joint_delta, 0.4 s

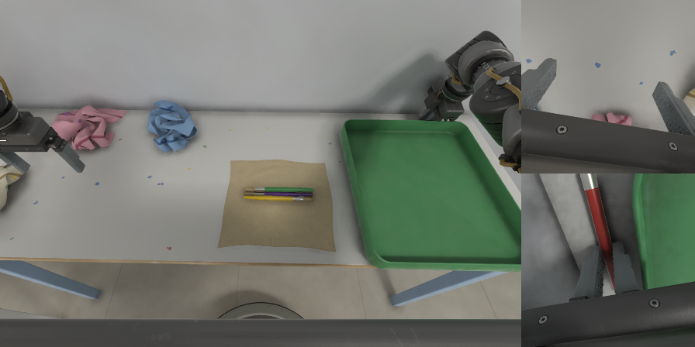R joints 86 23 -144 18 -43 46 24, 715 -517 15, 20 -1 -98, -98 1 -20, 12. L joints -42 129 24 114 -57 16 141, 445 451 137, 0 0 -100, 0 100 0, 110. Torso joints 644. Base. Head 0 55. Camera 122 0 569, 57 0 -82, 0 -100 0

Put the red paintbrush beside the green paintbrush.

R527517554535440452447498 L501499500501500499500500 B500500500 E500500
